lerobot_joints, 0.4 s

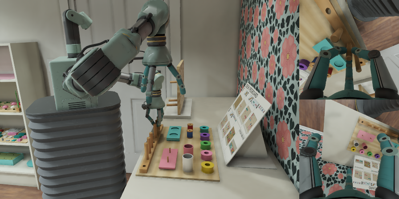R joints 144 77 -107 118 -127 155 105, 304 -411 351, 0 0 -100, 57 82 0, 142, tips 0 -82 147, 71 41 147, -71 41 147. L joints 71 12 -77 112 124 -133 120, 392 -10 85, 0 0 -100, -92 40 0, 14, tips 0 15 146, 13 -8 145, -13 -7 145. Torso joints 398. Base. Camera 119 -1125 530, 20 94 -26, 97 -22 -5
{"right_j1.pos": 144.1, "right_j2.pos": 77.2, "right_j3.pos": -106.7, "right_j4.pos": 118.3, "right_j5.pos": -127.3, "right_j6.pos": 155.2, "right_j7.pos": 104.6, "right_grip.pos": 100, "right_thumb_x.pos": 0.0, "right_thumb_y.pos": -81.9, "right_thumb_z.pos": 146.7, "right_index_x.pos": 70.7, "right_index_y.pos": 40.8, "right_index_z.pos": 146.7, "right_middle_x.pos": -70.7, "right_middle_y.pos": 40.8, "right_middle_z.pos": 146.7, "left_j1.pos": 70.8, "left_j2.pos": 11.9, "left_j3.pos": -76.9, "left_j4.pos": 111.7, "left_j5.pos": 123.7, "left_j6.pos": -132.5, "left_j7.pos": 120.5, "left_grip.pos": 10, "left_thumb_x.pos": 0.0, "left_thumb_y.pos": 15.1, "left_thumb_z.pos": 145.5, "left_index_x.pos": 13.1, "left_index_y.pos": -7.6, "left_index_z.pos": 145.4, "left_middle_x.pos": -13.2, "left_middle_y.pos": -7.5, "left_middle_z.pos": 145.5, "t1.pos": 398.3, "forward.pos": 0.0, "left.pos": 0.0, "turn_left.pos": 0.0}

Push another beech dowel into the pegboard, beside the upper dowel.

{"right_j1.pos": 144.1, "right_j2.pos": 77.1, "right_j3.pos": -106.7, "right_j4.pos": 118.3, "right_j5.pos": -127.3, "right_j6.pos": 155.2, "right_j7.pos": 104.7, "right_grip.pos": 100, "right_thumb_x.pos": 0.0, "right_thumb_y.pos": -81.8, "right_thumb_z.pos": 146.7, "right_index_x.pos": 70.7, "right_index_y.pos": 40.8, "right_index_z.pos": 146.8, "right_middle_x.pos": -70.7, "right_middle_y.pos": 40.8, "right_middle_z.pos": 146.8, "left_j1.pos": 76.8, "left_j2.pos": 16.1, "left_j3.pos": -72.3, "left_j4.pos": 117.5, "left_j5.pos": 128.5, "left_j6.pos": -130.7, "left_j7.pos": 122.2, "left_grip.pos": 0, "left_thumb_x.pos": 0.0, "left_thumb_y.pos": 5.1, "left_thumb_z.pos": 141.5, "left_index_x.pos": 1.1, "left_index_y.pos": -0.6, "left_index_z.pos": 139.4, "left_middle_x.pos": -1.2, "left_middle_y.pos": -0.4, "left_middle_z.pos": 139.5, "t1.pos": 398.3, "forward.pos": 0.1, "left.pos": 0.1, "turn_left.pos": 0.0}
